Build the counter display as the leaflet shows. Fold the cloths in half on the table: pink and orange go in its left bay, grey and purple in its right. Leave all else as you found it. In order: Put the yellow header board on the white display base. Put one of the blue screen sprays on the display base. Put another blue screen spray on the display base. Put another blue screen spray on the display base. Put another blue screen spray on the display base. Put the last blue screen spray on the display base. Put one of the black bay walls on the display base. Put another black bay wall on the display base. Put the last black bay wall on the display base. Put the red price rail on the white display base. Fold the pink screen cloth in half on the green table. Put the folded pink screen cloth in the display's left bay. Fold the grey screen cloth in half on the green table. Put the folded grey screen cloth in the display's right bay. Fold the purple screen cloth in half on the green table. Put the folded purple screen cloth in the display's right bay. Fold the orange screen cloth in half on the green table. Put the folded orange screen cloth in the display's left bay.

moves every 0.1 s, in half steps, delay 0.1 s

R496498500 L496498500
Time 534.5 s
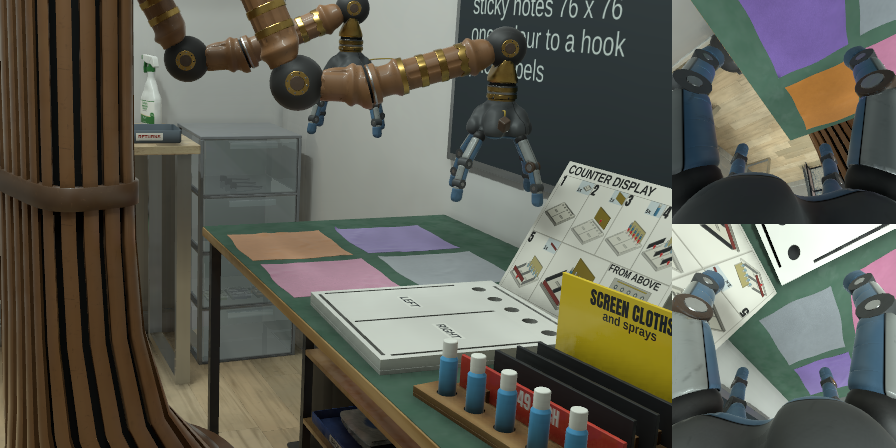C513 R584587712500600500436500577195t500390679i609500679m500609679r391500679e481537707 L510571820500600500564500423195t500610679i610500679m500390679r390500679e411534811

hold
Le507498483
Le508498471
Le508496473
Le510496475
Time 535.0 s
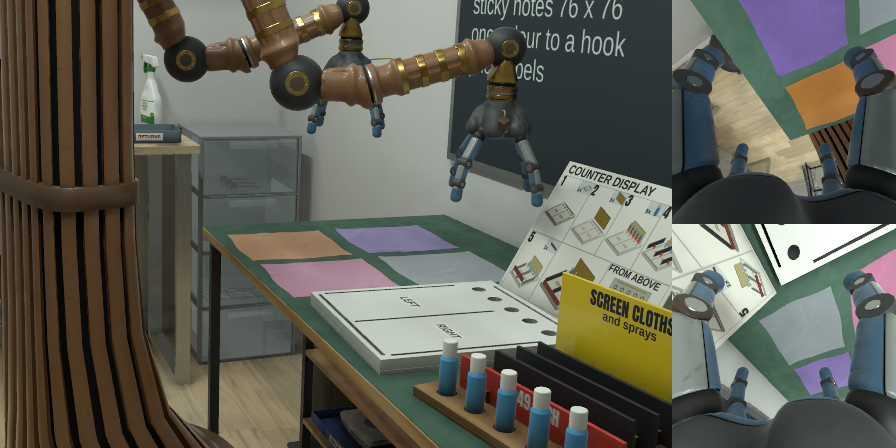C513 R584587712500600500436500577195t500390679i609500679m500609679r391500679e481537707 L509571820500600500564500423195t500610679i610500679m500390679r390500679e411534808

Le510496473
R498496502 Le510496473
Le510494473
Le510494473
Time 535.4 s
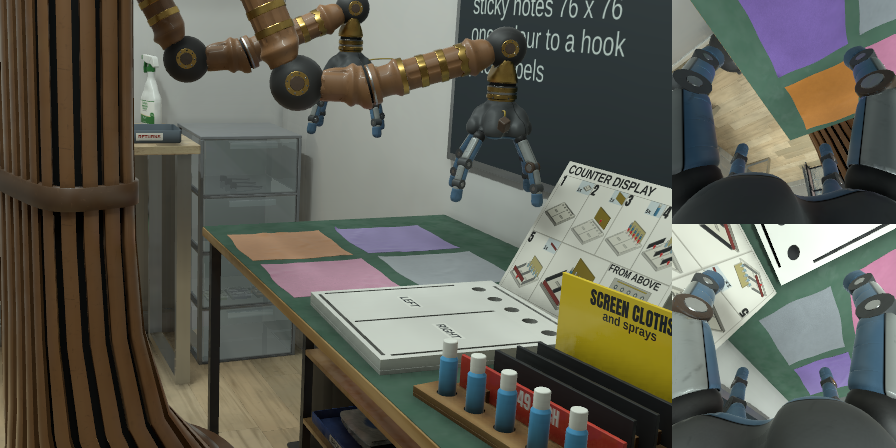C513 R584587712500600500436500577195t500390679i609500679m500609679r391500679e481537707 L509571820500600500564500423195t500610679i610500679m500390679r390500679e412533802

L498498500e510492471
Le512492471
Le512492471
Le510492471
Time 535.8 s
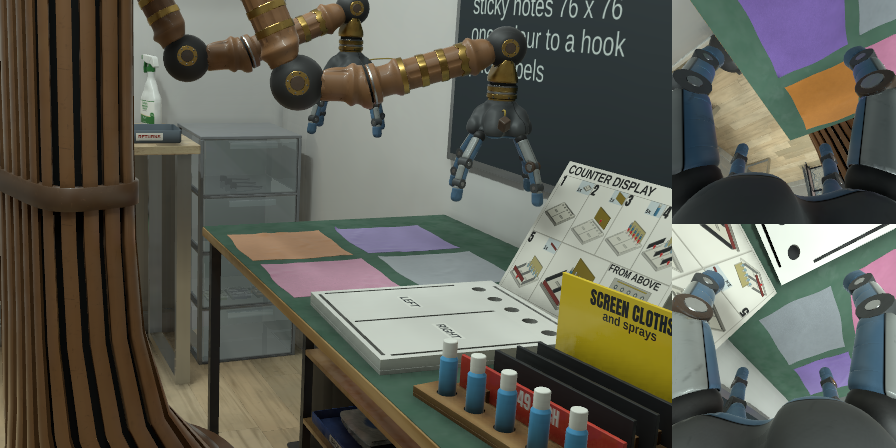C513 R584587712500600500436500577195t500390679i609500679m500609679r391500679e482537707 L510571820500600500564500423195t500610679i610500679m500390679r390500679e413532796

Le512490469
Le513488467
Le513486467
Le515486467
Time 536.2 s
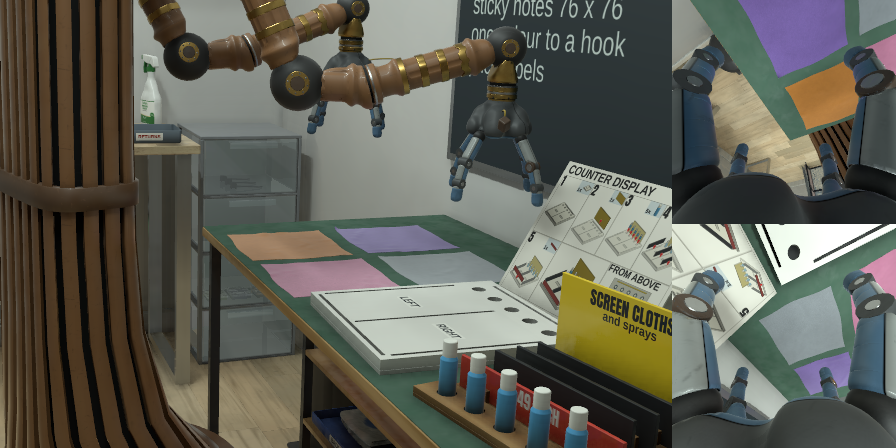C513 R584587712500600500436500577195t500390679i609500679m500609679r391500679e482537707 L510571820500600500564500423195t500610679i610500679m500390679r390500679e414531789

Le515484465
Le515484465
Le517482463
Le519480463
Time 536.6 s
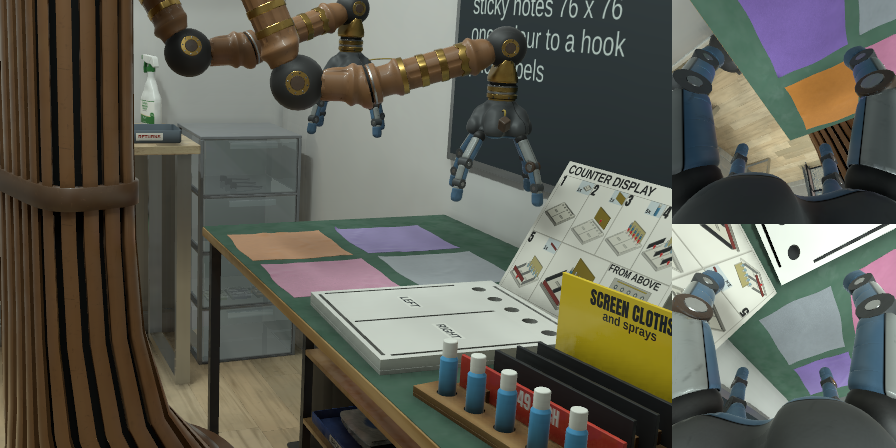C513 R584587712500600500436500577195t500390679i609500679m500609679r391500679e482536707 L510571820500600500564500423195t500610679i610500679m500390679r390500679e416528781

Le519478463
Le519476461
Le521472461
Le521470461
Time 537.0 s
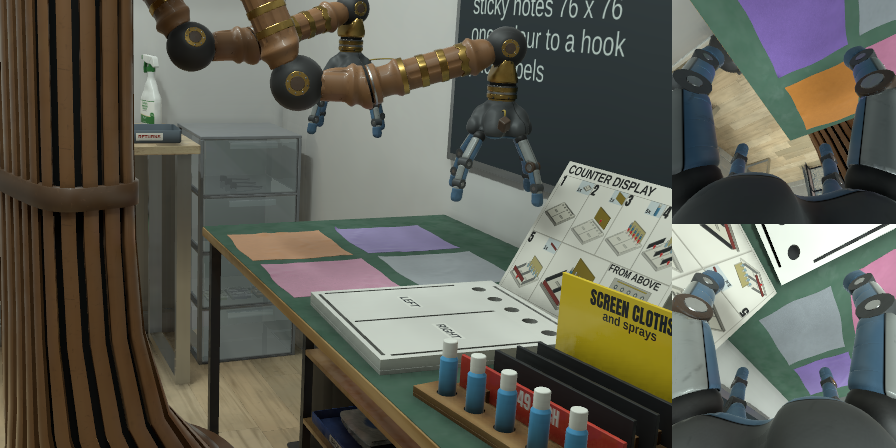C513 R584587712500600500436500577195t500390679i609500679m500609679r391500679e482537707 L510571820500600500564500423195t500610679i610500679m500390679r390500679e419524773

Le521470461
Le523468464
Le525464464
Le525462464
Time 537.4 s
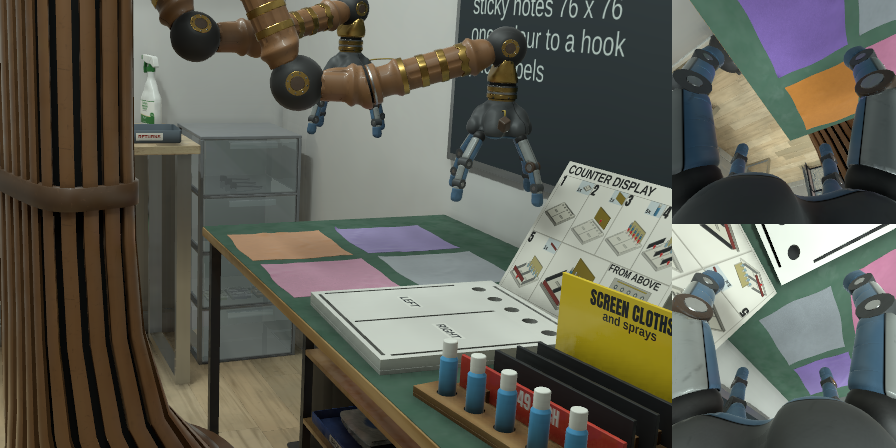C513 R584587712500600500436500577195t500390679i609500679m500609679r391500679e482537707 L510571820500600500564500423195t500610679i610500679m500390679r390500679e423518764

Le525460464
Le527458466
Le526456468
Le528454470
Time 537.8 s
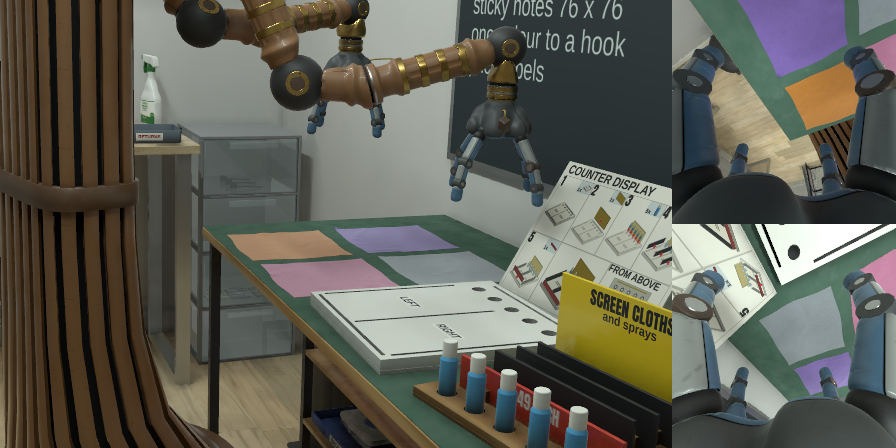C513 R584587712500600500436500577195t500390679i609500679m500609679r391500679e482537707 L510571820500600499564500423195t500610679i610500679m500390679r390500679e428510756

Le528450472
Le528448474
Le530448478
Le530448480
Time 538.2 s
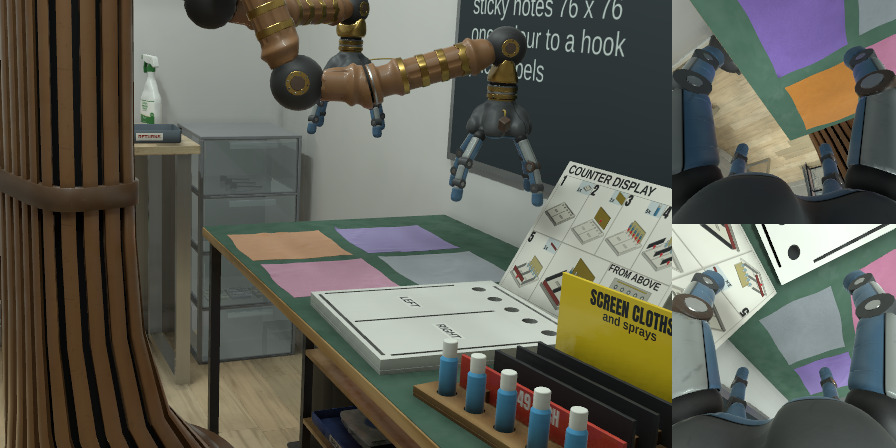C513 R584587712500600500436500577195t500390679i609500679m500609679r391500679e481537707 L510571820500600500564500423195t500610679i610500679m500390679r390500679e434496747

Le529446482
R496498502t500505500i495500500m500495500r505500500 L492498503502498500500t500494500i494500500m500506500r506500500e523456488
R496496504500502500500t500511500i489500500m500489500r511500500 L485498507502496500500t500489500i489500500m500511500r511500500
R493494510500504500500t500511500i489500500m500489500r511500500 L477498512500492500500t500489500i488500500m500512500r512500500
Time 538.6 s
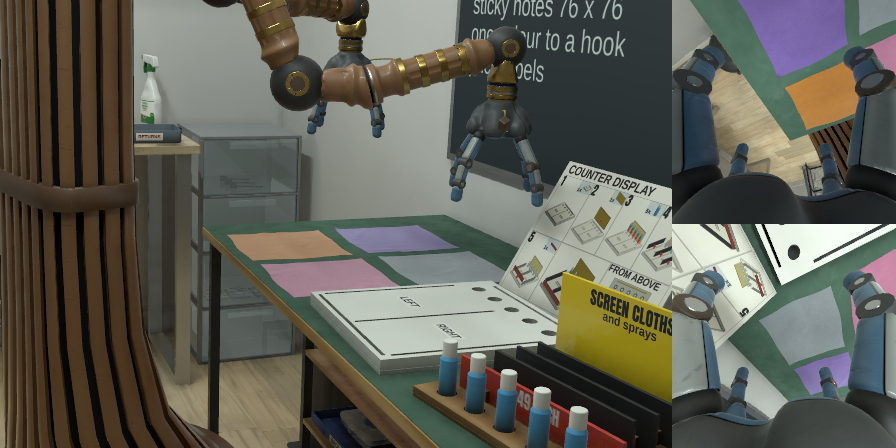C513 R584587712500600500436500577195t500392679i608500679m500608679r392500679e481537707 L509571820500600500564500423195t500608679i608500679m500392679r392500679e438488744

R491494513500506498500t500509500i489500500m500489500r511500500 L467498518500486500500t500491500i489500500m500511500r511500500
R489494517500508498500t500506500i489500500m500489500r511500500 L458498525500482500500t500494500i489500500m500511500r511500500
R489494519500508500500t500505500i489500500m500489500r511500500 L452498530500480500500t500495500i489500500m500511500r511500500
R488494521500510500500t500506500i489500500m500489500r511500500 L443500534500478500500t500494500i489500500m500511500r511500500
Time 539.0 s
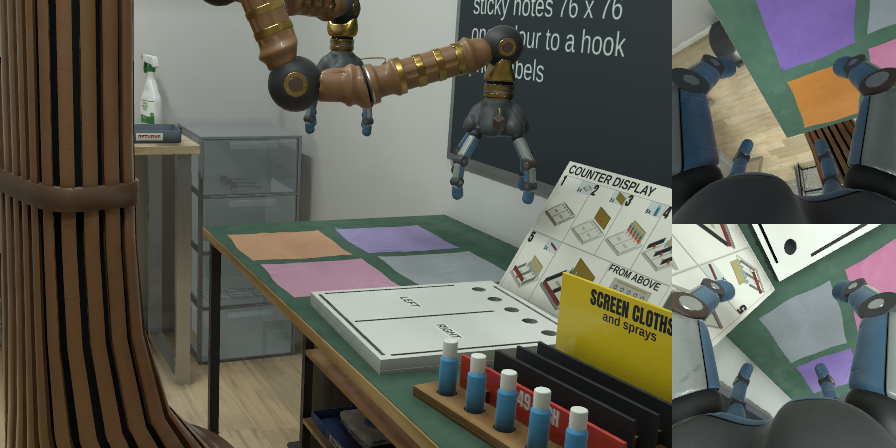C513 R583586715500600500440500580168t500405679i593500679m500593679r407500679e480537708 L503571824500600500571500430167t500595679i593500679m500407679r407500679e438488743

R488492525500512500500t500507500i489500500m500489500r511500500 L435500539500474500500t500493500i489500500m500511500r511500500
R486492529500514500500t500508500i489500500m500489500r511500500 L429500543500470500500t500492500i489500500m500511500r511500500
R486492531500514500500t500508500i489500500m500489500r511500500 L426498545500470502500t500492500i488500500m500511500r512500500e508498507
R484492529500512500500t500509500i489500500m500489500r511500500 L426498545500470502500t500491500i488500500m500512500r512500500e509498511
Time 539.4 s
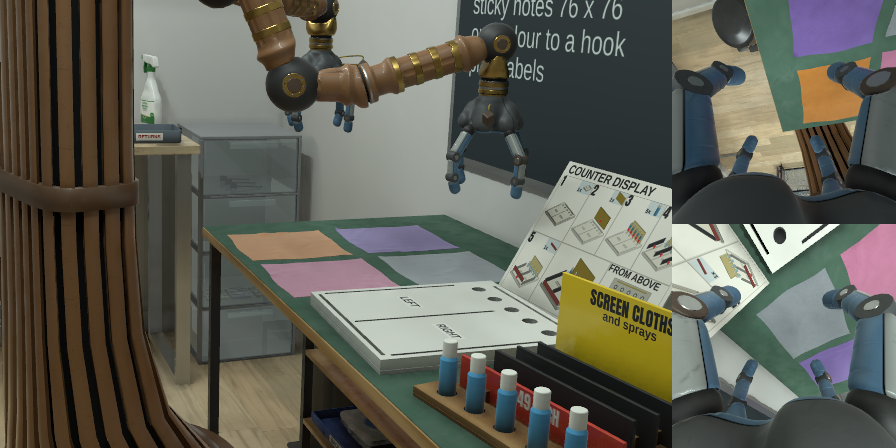C513 R580585722500600500449500586143t500415679i578500679m500578679r422500679e479538710 L488571834501600500585499448142t500585679i577500679m500423679r423500679e437489744

R484492529500512500500t500509500i489500500m500489500r511500500 L429500543500470502500t500491500i488500500m500512500r512500500e509500513
R486492529500514500500t500509500i488500500m500488500r512500500 L429500543500470502500t500491500i488500500m500512500r512500500
R486492529500514500500t500509500i488500500m500488500r512500500 L427500543500470500500t500491500i488500500m500512500r512500500
R486492529500512500500t500510500i488500500m500488500r512500500 L429498543502472500500t500490500i488500500m500512500r512500500
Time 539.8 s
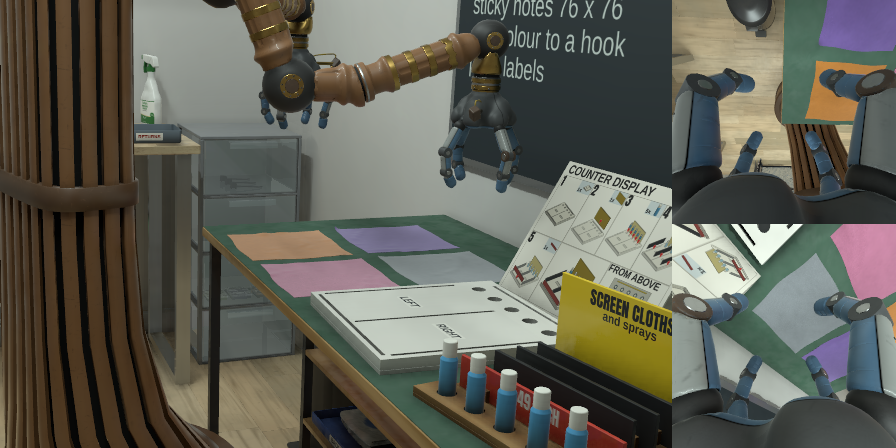C513 R578584727500600500457501590121t500425679i566500679m500566679r434500679e477538712 L474571843500600500594500467120t500575679i565500679m500435679r435500679e439489746

R484492527502512500500t500511500i487500500m500487500r513500500 L426498545502472502500t500488500i488500500m500512500r512500500
R484490529502514500500t500512500i487500500m500487500r513500500 L426500545500470502500t500488500i487500500m500513500r513500500
R486490529500514500500t500512500i487500500m500487500r513500500 L428500545500470500500t500488500i487500500m500513500r513500500
R486492529500512500500t500513500i487500500m500487500r513500500 L429500543500470500500t500487500i494500500m500507500r506500500
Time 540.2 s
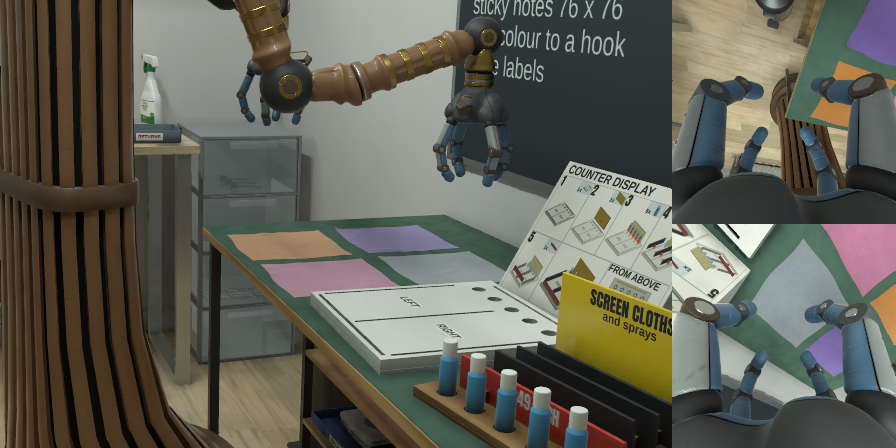C513 R575582734500600500466500594092t500439679i551500679m500551679r449500679e476539714 L459571853500600500599500489091t500561679i550500679m500450679r450500679e442490751

R486492529500512500500t500513499i487500499m500487499r513500499 L429500543500470502500t500487500i494500500m500506500r506500500
R486492529500514500500t500513499i487500499m500487499r513500499 L428498545500470502500t500487500
R486492529500514500500t500513500i494500500m500494500r506500500 L426498545500470500500t500494498i488500497m500511497r512500497
R484492529500512500500t500511500i495500500m500495500r505500500 L427500543500470500500t500498500i499500500m500501500r501500500
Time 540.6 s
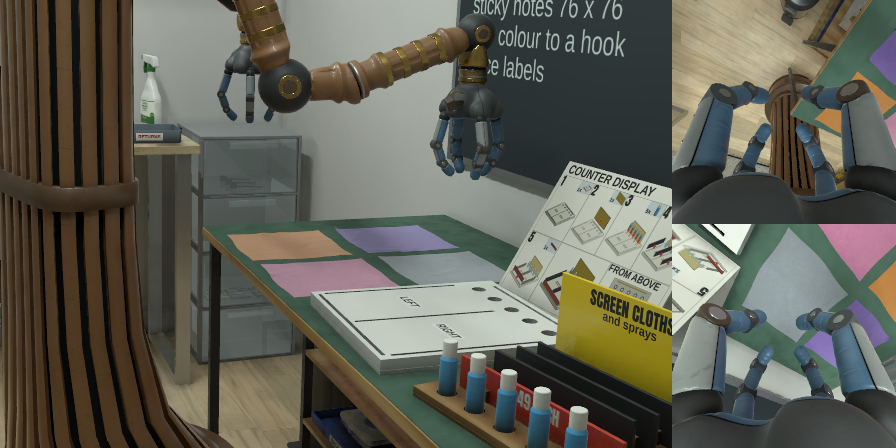C513 R573581740500600500476500597060t500455679i535500679m500535679r465500679e475539715 L444571863500600500599500512066t500544679i541500679m500459679r459500679e446491760

R484492529500512500500t500511500 L429500543500472500500t500498500i501500500m500499500r499500500
R486494527502512500500t500505498i489500496m500489496r511500496 L433500541502472500500
R488494523502512500500t500501500i499500500m500499500r501500500 L439500536502474500500e508512549
R489494519500510500500t500503499i496500498m500496498r504500498 L448498530500480502500
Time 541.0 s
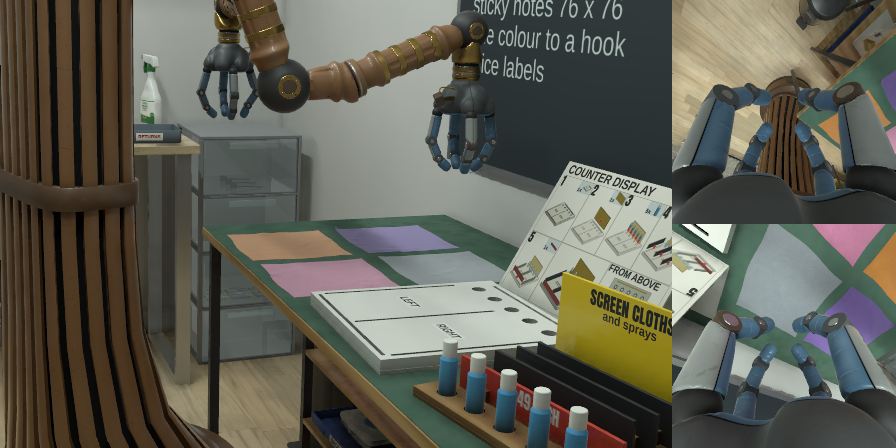C513 R570580747501600500487500599038t500469678i526500677m500526677r474500677e474539717 L427571874501600500593499537060t500540679i539500679m500461679r461500679e451493774

R489494517500506500500t500511496i488500494m500488494r512500494 L456498525500484502500
R491494513500506500500t500502500i503500501m500503501r497500501 L466500520500486500500
R493496510t500502499i496500499m500496499r504500499 L473500514500490500500
R496496506500502500500t500495503i509500504m500509504r491500504 L481500509500494500500
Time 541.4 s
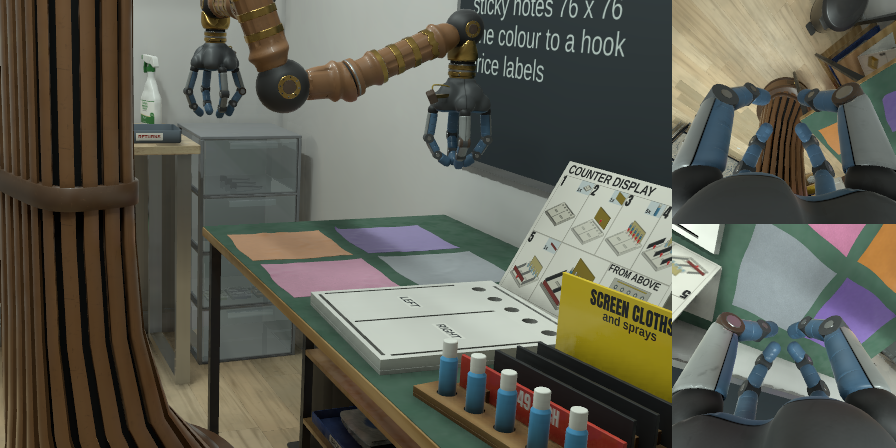C513 R569579751500600500493500600025t500475676i521500675m500521675r479500675e474540718 L419571879500600500588500547060t500540679i540500679m500460679r461500679e452494781

hold
L496498502
hold
hold
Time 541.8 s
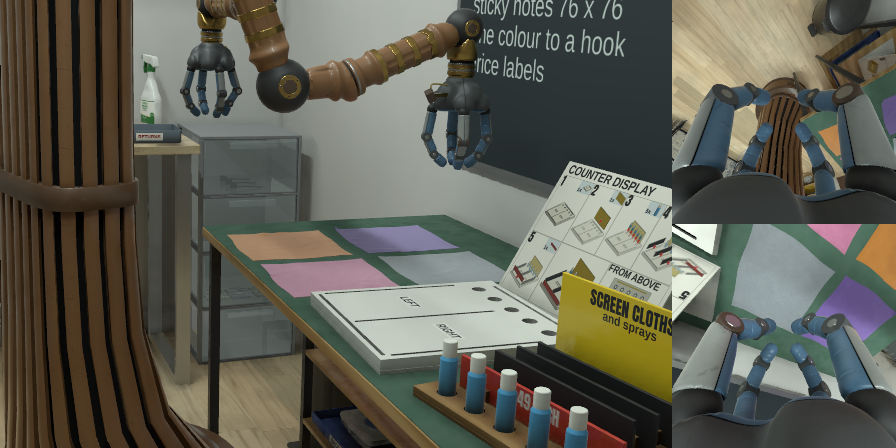C513 R569579751500600500494500600038t500471679i528500678m500528678r472500678e474539718 L417571880500600500587500549060t500540679i540500679m500460679r461500679e452494783

hold
hold
R494496502 L494500500
hold
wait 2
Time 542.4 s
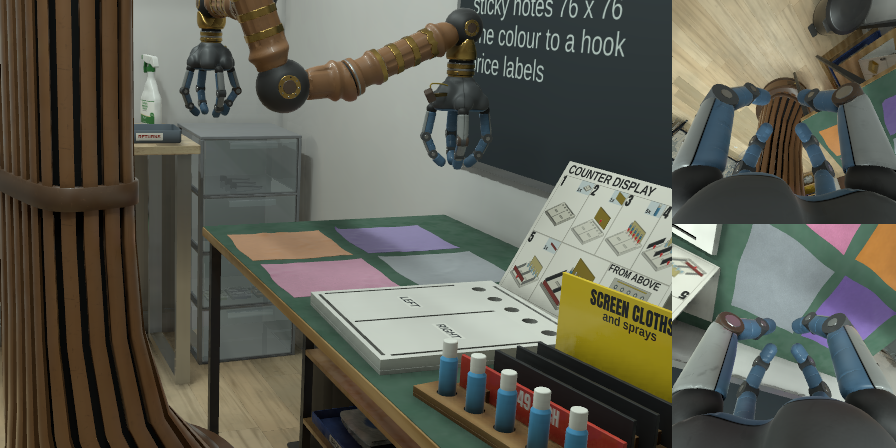C513 R568578752500600500494500600039t500470679i529500678m500529678r471500678e474540719 L417571880500600500587500549060t500540679i540500679m500460679r461500679e452494783

hold
L498500502
L498498504502500500500
L496498506e492510497
L496498506502502500500e490514499
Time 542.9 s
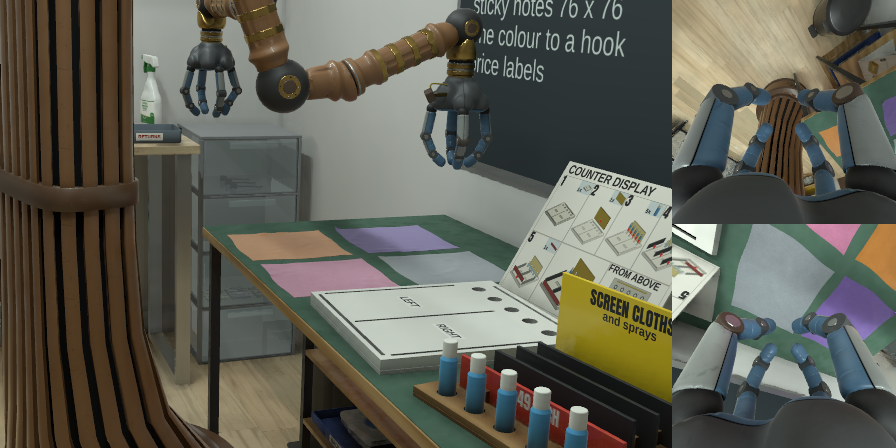C513 R568578752500600500494500600039t500470679i529500678m500529678r471500678e474540718 L417571881500600500587500549060t500540679i540500679m500460679r460500679e452494783

L497496508e492512501
L497496510502502498500e492512503
L497496510502502498500e490514503
L497496512502502498500e488518503
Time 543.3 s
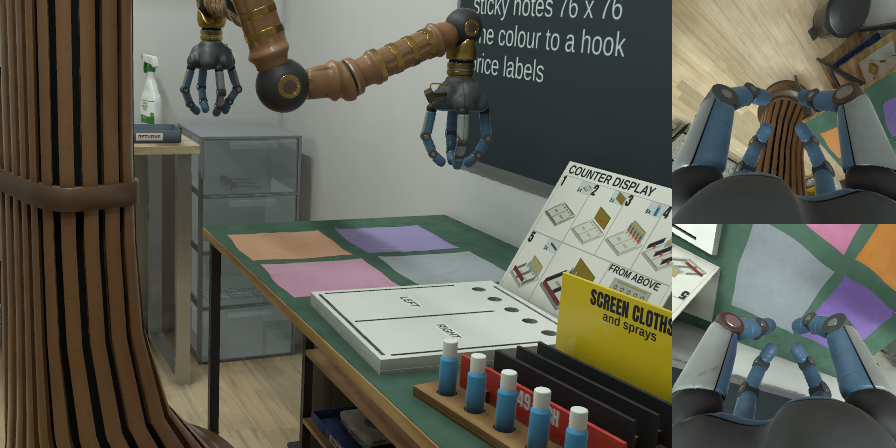C513 R568578751500600500494500600039t500470679i529500678m500529678r471500678e474539718 L417570882500600502588499548060t500540679i540500679m500460679r460500679e450497783

L497494514504504498500e486520503
L499492514504504498500e484522503
R496496500 L499492514504504498500e484522503
L499492516504506500500e480526504
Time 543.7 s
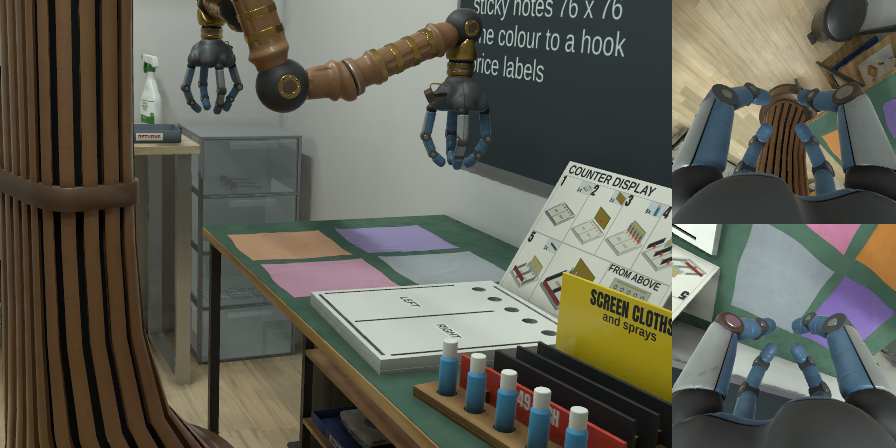C513 R568578752500600500493500600039t500470679i529500678m500529678r471500678e474539718 L418569885501600504589497546060t500540679i540500679m500460679r460500679e447502783

L499492518504506498500e477528506
L501492518504506498500e475528506
L501490516504506498500e473530506
L501490516504508498500e471532506
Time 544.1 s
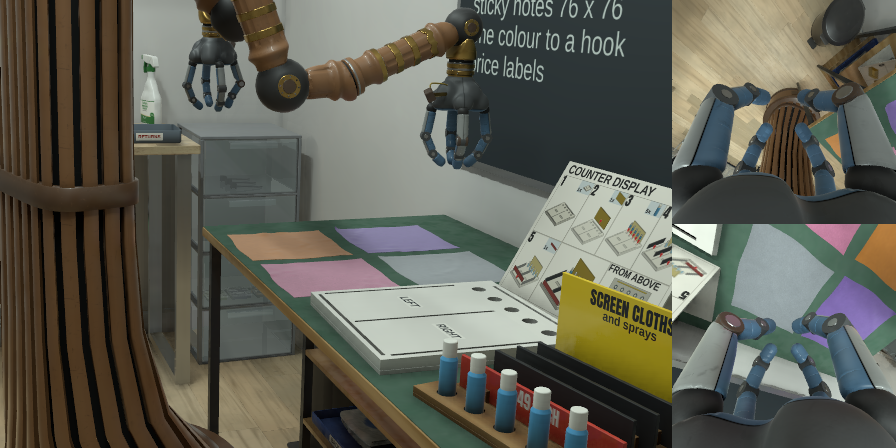C513 R568578752500600500494500600039t500470679i529500678m500529678r471500678e474539718 L418567890502600508591495541060t500540679i540500679m500460679r460500679e440510784

L503490516504508498500e469534508
L505488514504510498500e467534508
L505490514504512498500e465534507
L505490514504512498500e463534509
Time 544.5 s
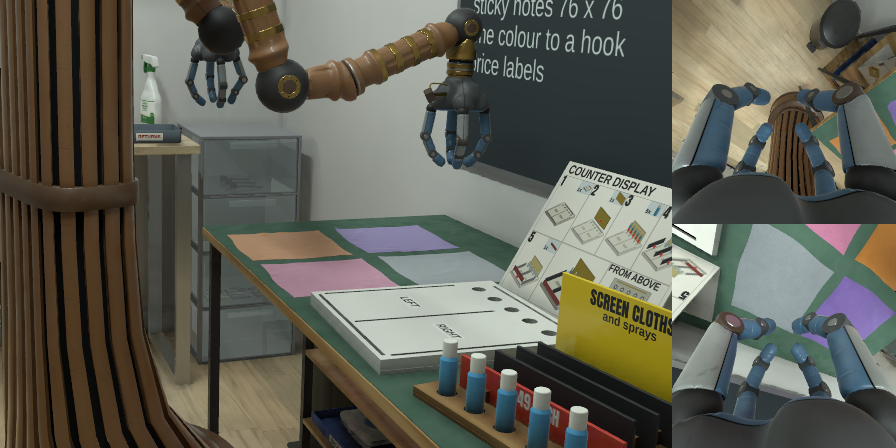C513 R568578751500600500493500600039t500470679i529500678m500529678r471500678e474539718 L420564893502599511594494534060t500540679i540500679m500460679r460500679e435515785

L505490512504512500500e461534511
L507488509504512500500e459534513
L508490507502514500500e455536515
L508490505502514500500e453534516
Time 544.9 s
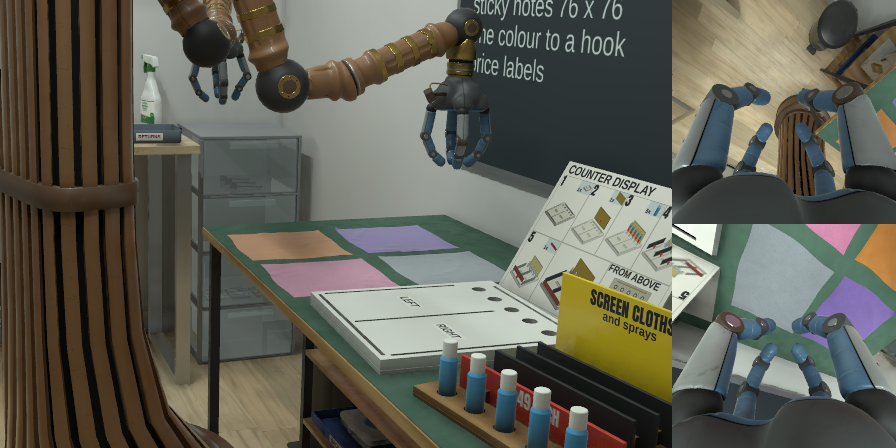C513 R568578751500600500493500600039t500470679i529500678m500529678r471500678e474539718 L422562895503599513597494525060t500540679i540500679m500460679r460500679e426523787

L508492503502516500500e452532518
L508494499500516500500e450532518
L506494496500518502500e448532522
L506496494500520504500e446530522
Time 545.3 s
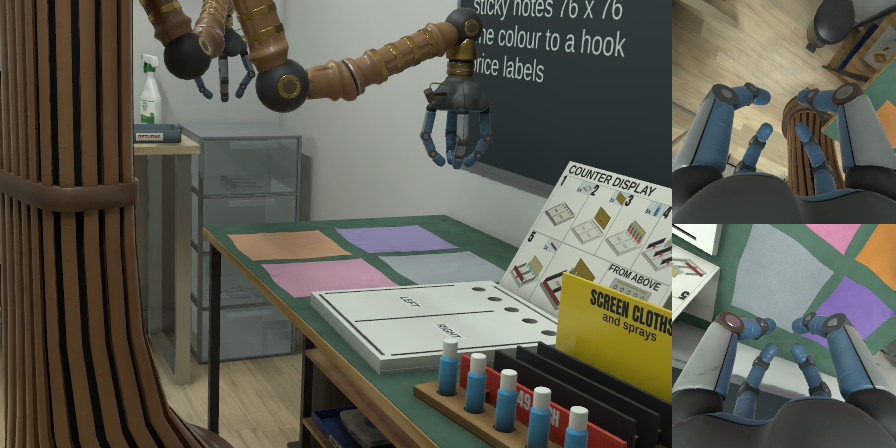C513 R568578751500600500493500600039t500470679i529500678m500529678r471500678e474539718 L425560895503599514599495513060t500540679i540500679m500460679r460500679e415531790

L507500492500522506500e446528524
L508508495499530510500e446526524
L512518497501542516500e444524526
L514526499500550520500e444522528
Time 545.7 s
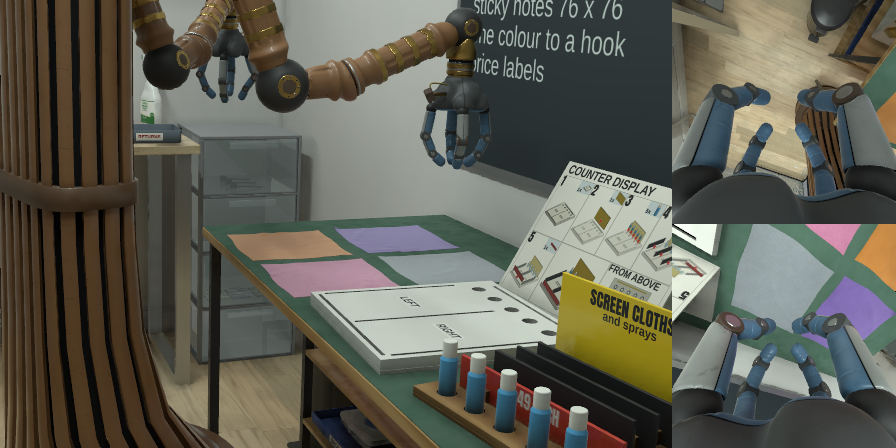C513 R568578751500600500493500600039t500470679i529500678m500529678r471500678e474539718 L427561894498599514600503492060t500540679i540500679m500460679r460500679e402538795

L510532501500550522500e444520530
L504534502502540522500e445516532
L498538504502530522500e447514534
L490544501500526522500e447512534
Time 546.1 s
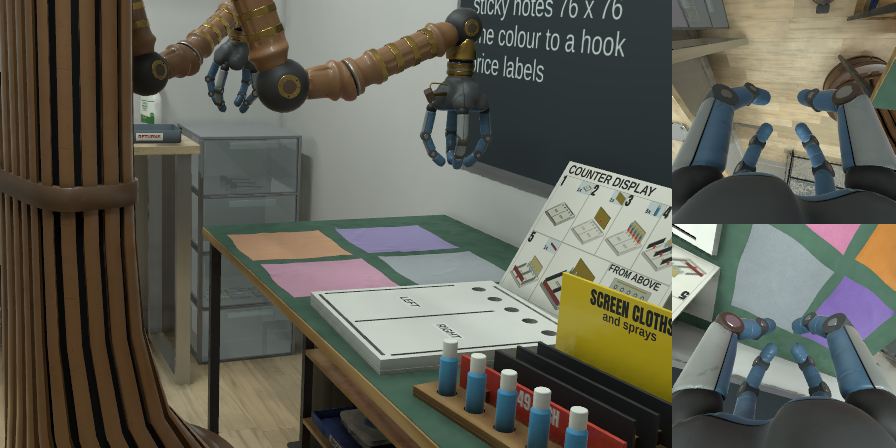C513 R568578752500600500493500600039t500470679i529500678m500529678r471500678e474539718 L429570895483597519587524457060t500540679i540500679m500460679r460500679e385543803

L482548497500520522500e448510530
L476542498501506518500e458506523
L476528504503488508500e477502516
L477516508506476500500e491500509
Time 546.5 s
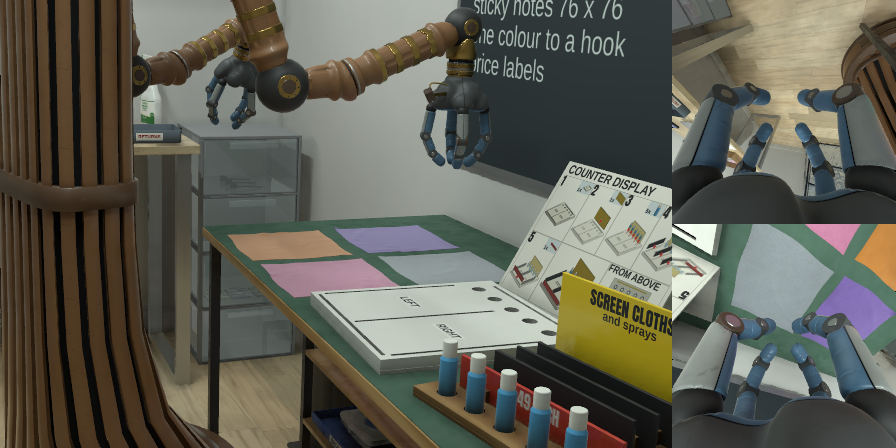C513 R568578752500600500493500600039t500470679i529500678m500529678r471500678e474539718 L425578895471593521580536452060t500540679i540500679m500460679r460500679e376545808

L477512508508472499500e498500506
L475512508510470501500e498500506
L475512506510470501500e498500506
L475512506508472501500e498500506
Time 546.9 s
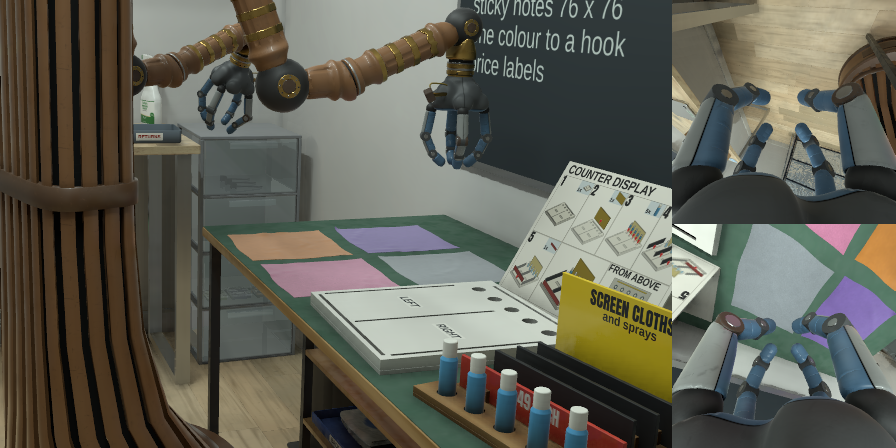C513 R568578752500600500493500600039t500470679i529500678m500529678r471500678e474539718 L420581897466592521588538473060t500540679i540500679m500460679r460500679e373545810

L475512506508472501500
L473514506510472501500
L476514502510474501500
L478514500508476499500
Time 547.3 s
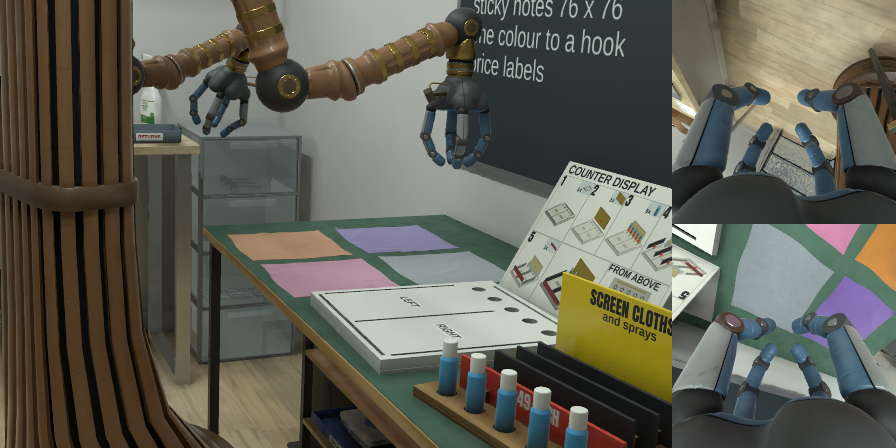C513 R568578752500600500493500600039t500470679i529500678m500529678r471500678e474539718 L415584898462590519592540496060t500540679i540500679m500460679r460500679e372545811

L484512499506482494500
L490510497503486490500
L496508498501488488500
L498508496501490488500
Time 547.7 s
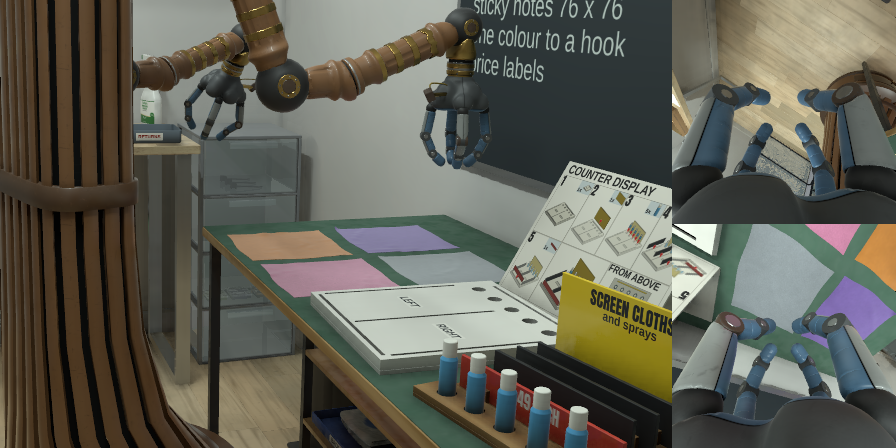C513 R568578752500600500493500600039t500470679i529500678m500529678r471500678e474539718 L412587898463592517593535510060t500540679i540500679m500460679r460500679e368545811

L498508494499492488500
L499508492499492488500
L501508492499490488500e496502494
L501508490499490488500e501502492
